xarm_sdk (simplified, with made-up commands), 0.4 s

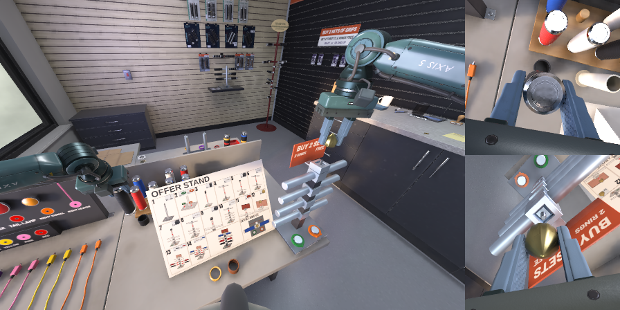R 501 -268 419, 0 1 -100, 8 100 1, 32. L 486 391 226, 38 16 -91, 39 -92 0, 36. Base. Head 1 34. Camera 118 1 625, 83 1 -56, 1 -100 0
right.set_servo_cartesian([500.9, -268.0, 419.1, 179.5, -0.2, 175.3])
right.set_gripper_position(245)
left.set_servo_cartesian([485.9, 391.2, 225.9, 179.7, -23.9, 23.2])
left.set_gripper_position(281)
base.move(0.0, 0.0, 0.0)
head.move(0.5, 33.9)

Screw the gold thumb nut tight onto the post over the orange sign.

right.set_servo_cartesian([499.5, -266.0, 401.1, 180.1, -0.1, 175.3])
right.set_gripper_position(1)
left.set_servo_cartesian([485.7, 391.2, 226.5, 179.7, -24.0, 23.2])
left.set_gripper_position(3)
base.move(-0.1, -0.1, 0.0)
